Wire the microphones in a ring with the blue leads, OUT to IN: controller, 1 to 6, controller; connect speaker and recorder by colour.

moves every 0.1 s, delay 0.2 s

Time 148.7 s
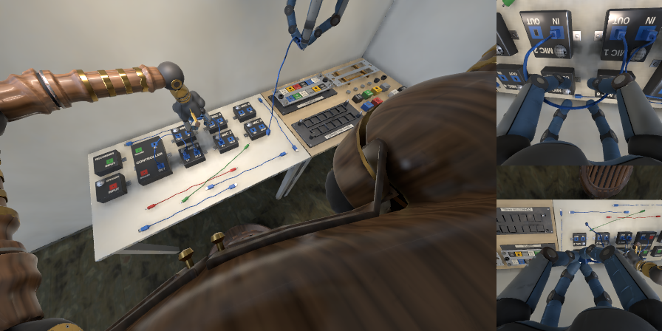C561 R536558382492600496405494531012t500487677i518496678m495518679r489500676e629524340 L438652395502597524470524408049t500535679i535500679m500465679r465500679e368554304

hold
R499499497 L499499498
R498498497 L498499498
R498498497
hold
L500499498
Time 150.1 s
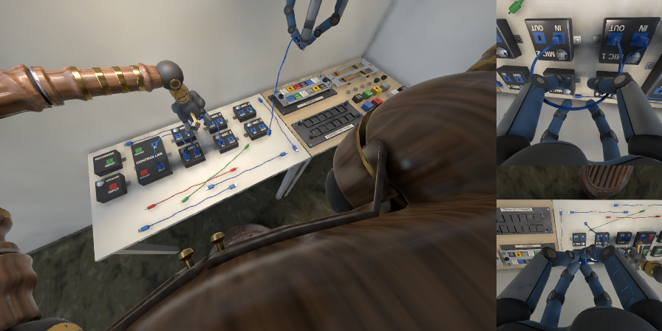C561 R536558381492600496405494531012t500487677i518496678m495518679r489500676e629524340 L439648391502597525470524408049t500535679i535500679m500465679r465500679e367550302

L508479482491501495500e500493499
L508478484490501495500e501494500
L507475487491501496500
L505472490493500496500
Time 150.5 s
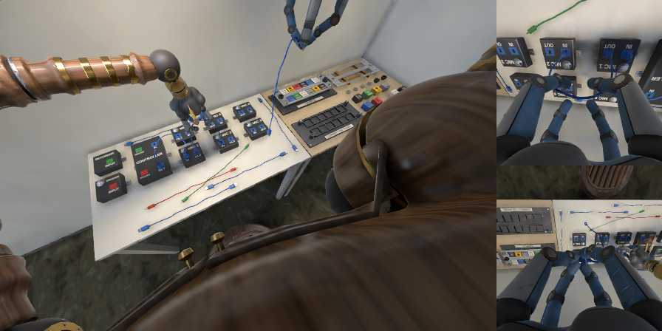C561 R536558381492600496405494531012t500487677i518496678m495518679r489500676e629524340 L443641383506598519470519406050t500535679i535500679m500465679r465500679e365546300

L502470494496500498500
L500472497t500497500i497500500m500503500r503500500e503488500
L499479498t500495500i495500500m500505500r506500500e503489500
L500487499t500495500m500505500e503494501
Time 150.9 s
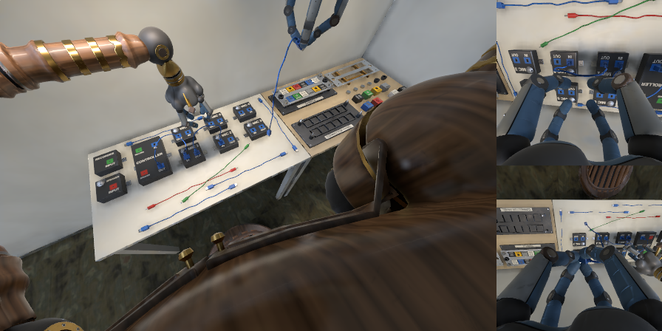C561 R536558381492600496405494531012t500487677i518496678m495518679r489500676e629524340 L446628378512599507471510405050t500535679i535500679m500465679r465500679e365543299

Lt500498500i498500500m500502500r502500500
L499498499t500497499i495500498m500506498r506500498
L499500498t500498500i498500500m500502500r502500500
Lt500498500i497500499m500504499r504500499
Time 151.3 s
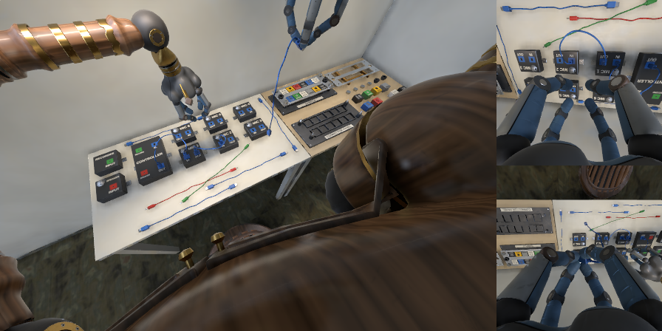C561 R536558381492600496405494531012t500487677i518496678m495518679r489500676e629524340 L446622378512599506471510405040t500530679i530500679m500470679r470500679e365539299

Lt500496498i494500497m500506497r507500497
Lt500500501i500500501m499500500r499500500
L497498496t500501501m500498501
L491497492i503500502
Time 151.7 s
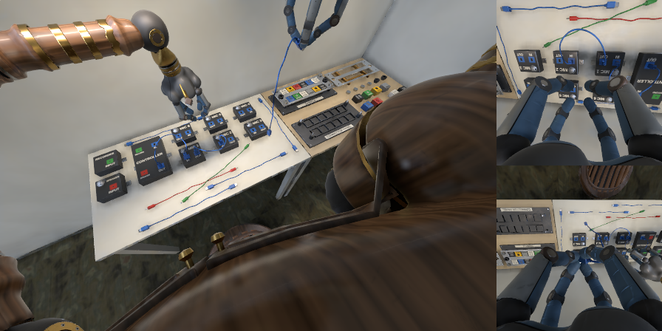C561 R536558381492600496405494531012t500487677i518496678m495518679r489500676e629524340 L446622378512599506471510405035t500528679i528500678m500473678r473500678e365539299

R498499497 L481495484m500498501
R496498496 L472493476499500501500e480495478
R489498493501500499500 L463490469e475492470
R481498488501500498500 L456488464499500501500e471489461
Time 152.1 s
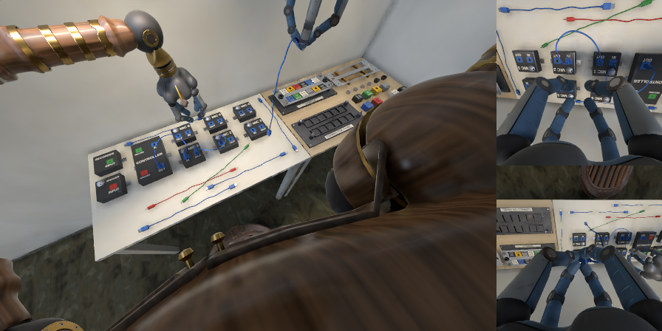C561 R536558381492600496405494531012t500487677i518496678m495518679r489500676e628524340 L442621375512599506471510405035t500528679i528500679m500473679r472500678e361539295

R470497482502500497500 L452489461499500502500e471490457
R459496476502500496500 L451490459498500502500e473493455
R452496472502500496500 L451493459498500502500e476494454
R449496471502500496500 L452497460498500502500e479495454
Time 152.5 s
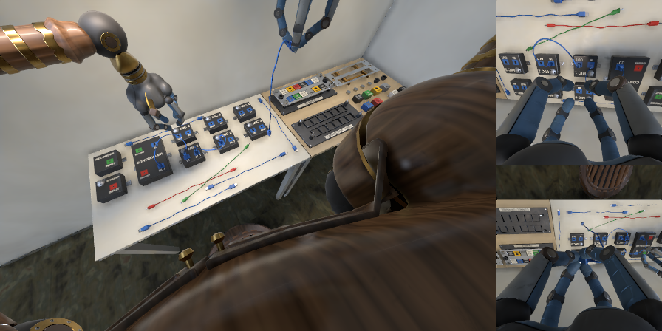C561 R530558378494600497405496531012t500487677i518496678m495518679r489500676e624519343 L426617362510599506471509405036t500528679i528500679m500472679r472500678e349534277

R450496472502500496500 L455501461497500503500e482496457
R454496474502500496500 L458504463497500504500e486498462
R456496474502500497500e452485522 L461506465498501504500e488499463
R458497475502499497500e448506535 L463507466498500503500e490500463
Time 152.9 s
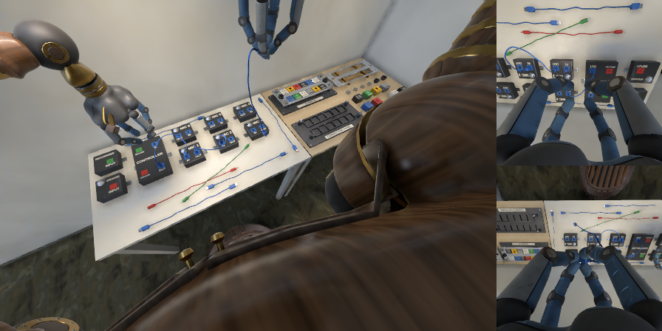C561 R507556366503600501405502531012t500487677i518496678m495518679r489500676e607505350 L403615343506600503470505405036t500528679i528500679m500472679r472500678e339531256

R459497477502499497500e446507533 L464507467498500503500e492500464
R459498478502500497500e444505526 L464507468498500504500e494500466
R460497476502500497500e443501520 L464507468498500504500e495500466
R460497476502500497500e445493510 L465507467498500503500e496500466
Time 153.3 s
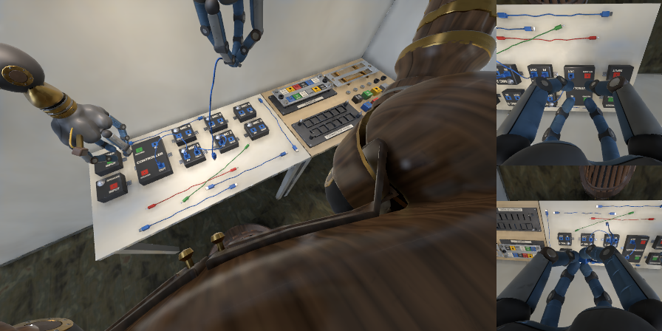C561 R488555355509600505405507530012t500487677i518496678m495518679r489500676e584502361 L386619328502600501470501405036t500528679i528500679m500472679r472500678e334531238

R458497475502500497500e443485500 L462507465498500504500e498500464
R455498474502500496500e438489499 L459508462497500504500e499501461
R454500475502500497500e436498501 L456509460497500504500e501501459
R454504478502500498500e438505502 L455509460498500504500e503500459
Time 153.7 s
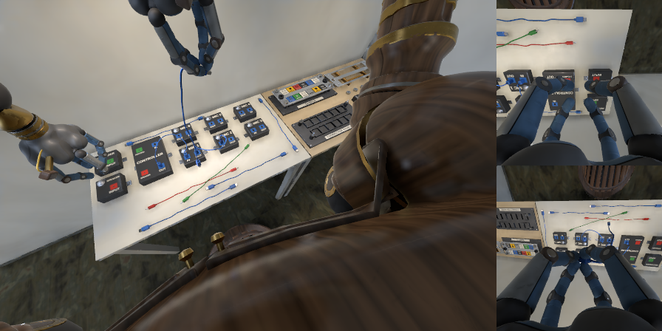C561 R470554345515599508406512531012t500487677i518496678m495518679r489500676e559498365 L370622313496600498470497405036t500528679i528500679m500472679r472500678e333530220

R457507482501500498500e439519507 L456509460498500505500e505500460
R460509485501500499500e444521504 L457508461498500505500e506501463
R461511486501500499500e450513496 L461507465498500504500e506502468
R461511485e453507490 L467506469498499504500e506501475
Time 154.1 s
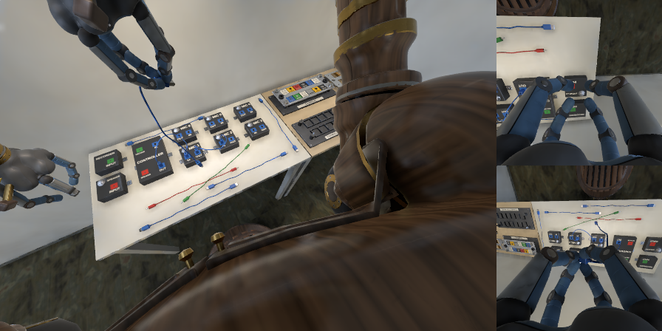C561 R449556336521597510406516531012t500487677i518496678m495518679r489500676e532500366 L350627296491599495470492405036t500528679i528500679m500472679r472500678e335531200

R461515486502501501500e456507489 L476504476
R461519488503503501500e458509488 L485502485499500502500
R461525489503506502500e460512488 L493501493499500502500
R461531491504509504500e463514489
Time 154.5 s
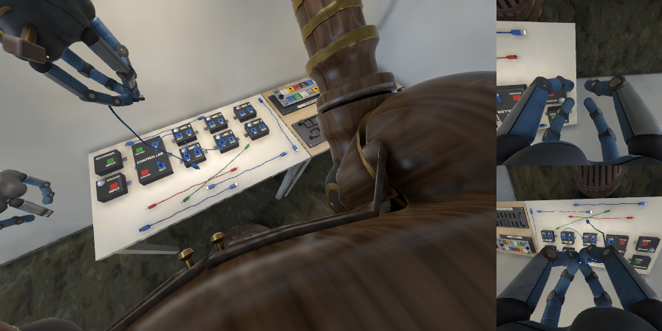C561 R433561330523597511407518532012t500487677i518496678m495518679r489500676e510504363 L335630283487599493471489405036t500528679i528500679m500472679r472500678e338531187

R466534494505510505500e468515491
R473536495505509505500e474516493
R483536496503506504500e482517498
R492532498502504503500e490516502 L502498499
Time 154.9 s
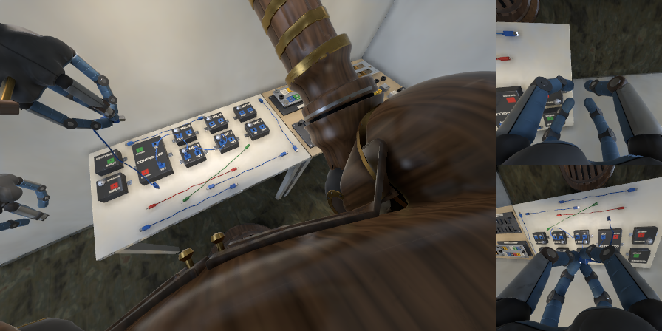C561 R414575325522596515412514545012t500487677i518496678m495518679r489500676e494510357 L332631280485599492471488405036t500528679i528500679m500472679r472500678e339531186

R499520501e496510503
R502507501
hold
hold
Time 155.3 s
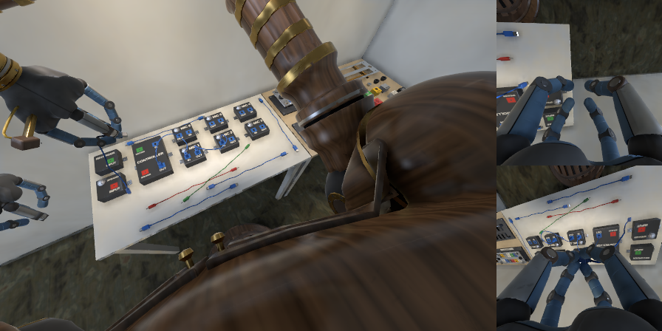C561 R408588324520596517415509551012t500487677i518496678m495518679r489500676e489515357 L332631280485599492471488405036t500528679i528500679m500472679r472500678e339530186

hold
hold
R502499500
R503499501 L503499500
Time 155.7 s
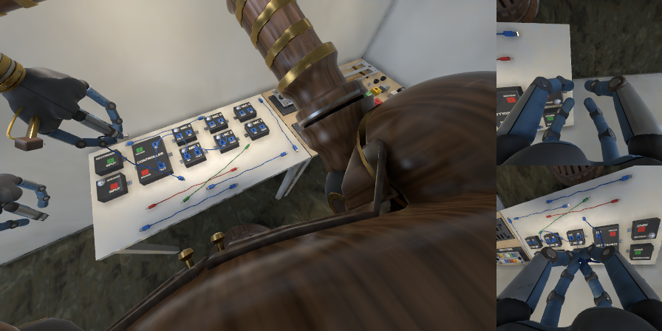C561 R408589324520597517415509551012t500487677i518496678m495518679r489500676e489515357 L332631280485599492471488405036t500528679i528500679m500472679r472500678e339531186

hold
R503499500
hold
hold
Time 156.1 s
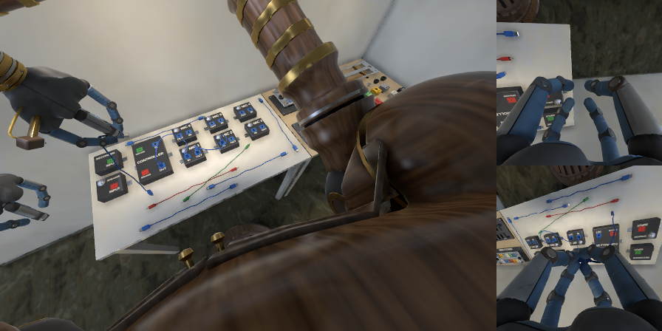C561 R408589325520597517415509551012t500487677i518496678m495518679r489500676e489515357 L333631280485599492471488405036t500528679i528500679m500472679r472500678e339531186

hold
hold
R506513500
R512526502
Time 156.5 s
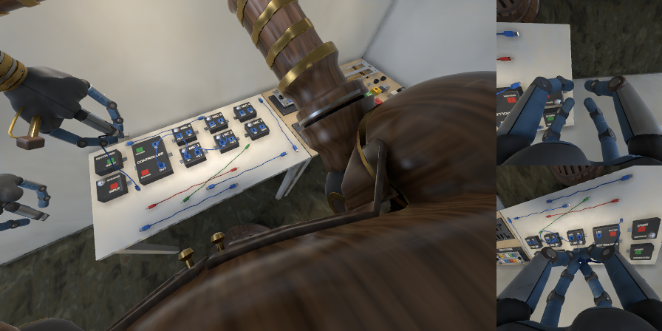C561 R408589325520597517415509551012t500487677i518496678m495518679r489500676e489515357 L332631280485599492471488405036t500528679i528500679m500472679r472500678e339531186

R519529504e509511512
R526525506e515507513
R535521508501500499500e521505515
R543519509e526515521
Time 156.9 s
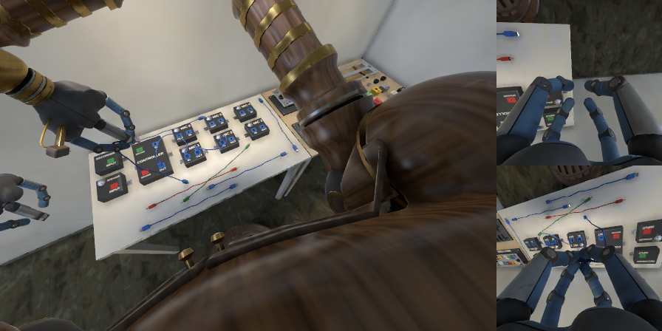C561 R413598326520597517415509551012t500487677i518496678m495518679r489500676e492519361 L333631280485599492471488405036t500528679i528500679m500472679r472500678e339531186

R546518510501501499500e530522525
R547518511501501499500
R547518511501500498500
R547519510
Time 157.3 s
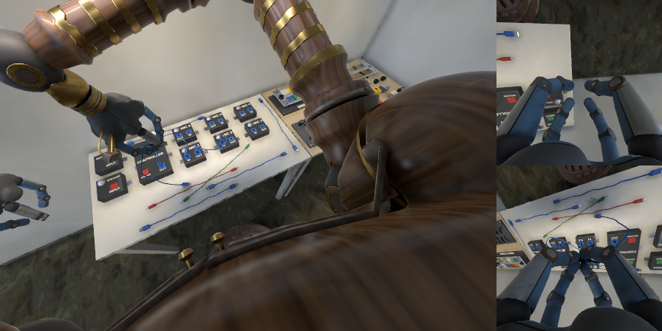C561 R430607330521596518415508552012t500487677i517496678m495518679r489500676e504524370 L332631280485599492471488405036t500528679i528500679m500472679r472500678e339531186

R545522510501500498500e531506512
R544525510501500497500e528506510
R542527510501500498500e527509509
R541529510501500498500
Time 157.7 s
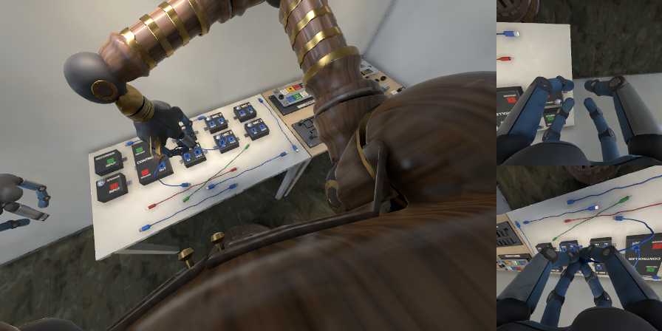C561 R449616335522595520415509552012t500487677i517496678m495518679r489500676e519527377 L332631280485599492471488405036t500528679i528500679m500472679r472500678e339531186

R540531509 L502499500
R538534508501501499500 L504499501
R536536508501501498500e518515506 L510502504499501502500
R533538507501500498500 L517506508499502504500
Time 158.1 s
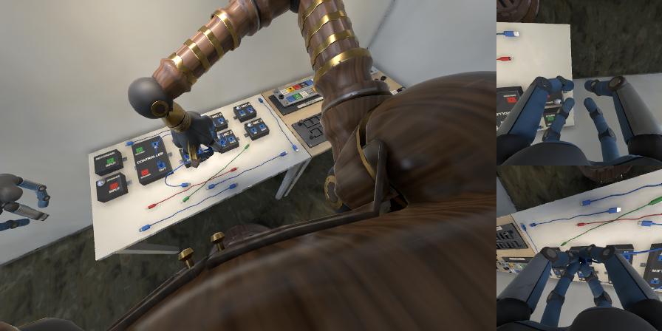C561 R467630340525595521415511552012t500487677i517496678m495518679r489500676e532532381 L332631280485599492471488405036t500528679i528500679m500472679r472500678e338531186

R531539507 L527510514499502505500
R529541506501500499500 L536514519498502507500
R527543506e509525505 L543516522497503508500e489503556
R524543506501500499500 L547517524497504509500e491504567
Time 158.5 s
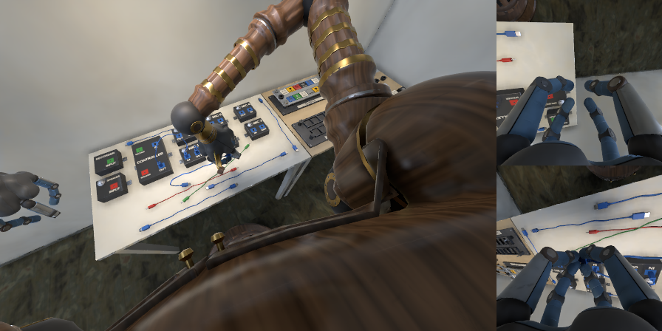C561 R482647344527594523416512552012t500487677i517496678m495518679r489500676e541540384 L339633284480598491470485406036t500528679i528500679m500472679r472500678e336531193

R523540505501500499500 L548518524497504509500e494511574
R521536504 L548519523497503509500e497516576
R519527503500500501500 L546518523497503508500e504519579
R516518503499499504500 L546518523497504508500e510521579
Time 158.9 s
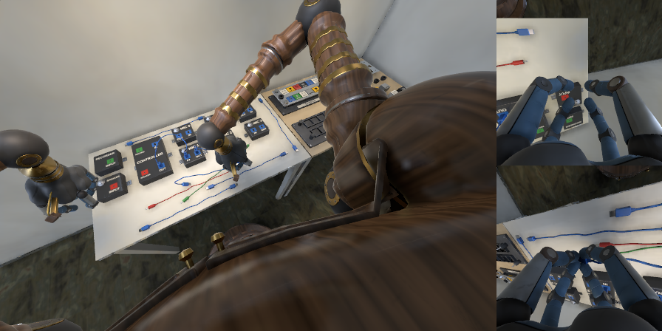C561 R491664346529593524416513553012t500487677i517496678m495518679r489500676e544552386 L355640293468594488468478408036t500528679i528500679m500472679r472500678e332534221

R512510502497499508500 L546518523497504508500e518523580
R508504501494500513500 L546518522497503508500e525525579
R502500500492499518500 L545517523497503509500e530526576
R497498500490499522500 L545517523497503509500e538529573
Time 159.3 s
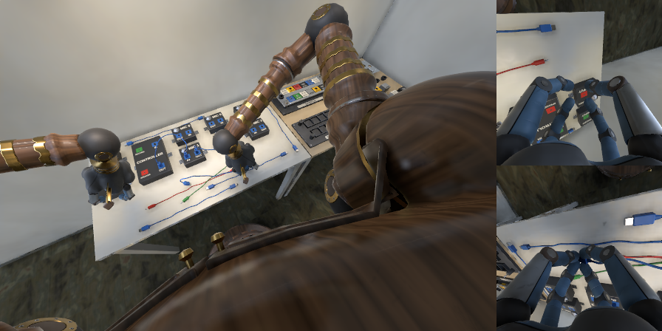C561 R499675348524595522415509552012t500487677i517496678m495518679r489500676e555556386 L377650305454588486466468411036t500528679i528500679m500472679r472500679e337542255

R494497499488499524500 L546519523496503508500e542529567
R493497498488498525500 L546519523496503508500e549530563
R492497498489498526500 L544518522497503508500e550528555
R492498498489499525500 L541518520497503508500e551527547
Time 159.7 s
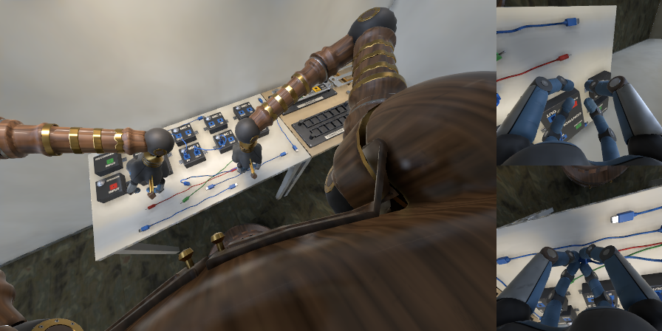C561 R496675347494600507414491551012t500487677i517496678m495518679r489500676e585557379 L396658315442580484467459415036t500528679i528500679m500472679r472500679e352554288

R493498498491499520500 L533515516497502506500e547513538
R494499498493499515500 L524511512498502504500e540499529
R495499499496499510500 L514506507e527493518
L506502502500500500500e514490509
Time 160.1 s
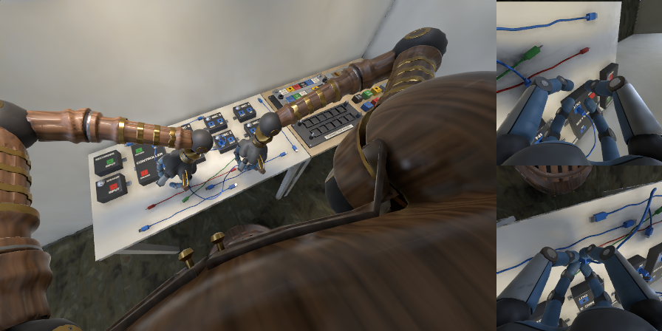C561 R492675346461592492420471552012t500487677i517496678m495518679r489500676e610562366 L413665324432571482470450419036t500528679i528500679m500472679r472500678e374565309

R498499499 Le507491504
L499500499
hold
hold
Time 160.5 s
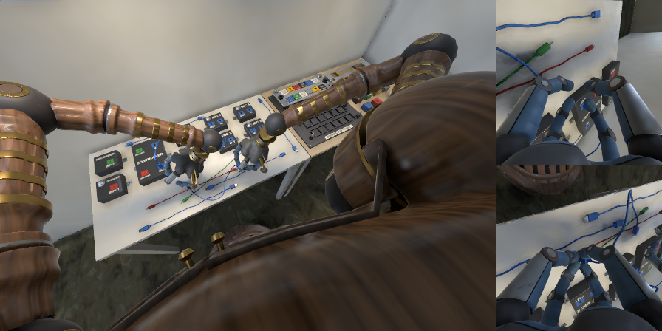C561 R490675346453588488422466553012t500487677i517496678m495518679r489500676e613563364 L417668326430569481470449419036t500528679i528500679m500472679r472500678e382561315

hold
hold
R499499498
R498499497 L499500498
hold
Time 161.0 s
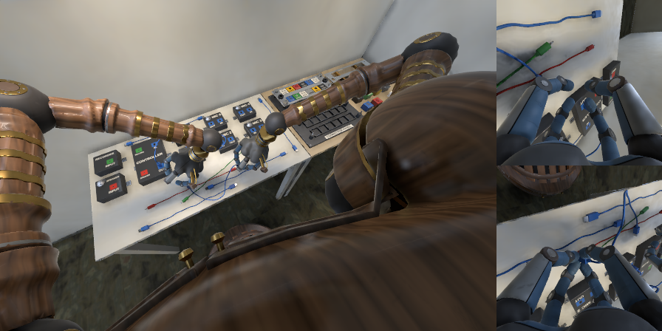C561 R490675346453588488422466553012t500487677i517496678m495518679r489500676e614562364 L417667326431570481470449419036t500528679i528500679m500472679r472500678e382560315

L499500498
hold
hold
L496494497
L492488495
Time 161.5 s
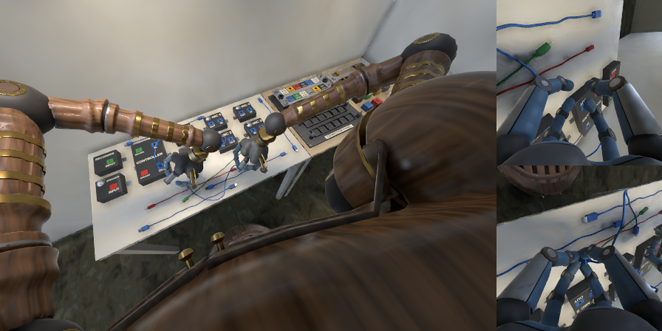C561 R490674345453588488422466553012t500487677i517496678m495518679r489500676e614563364 L417667326431570481470449419036t500528679i528500679m500472679r472500679e382561314

L485483491502500497500
L479480488504500494500e469475477
L474482486505499489500e462466467
L472486486506498486500e454468456
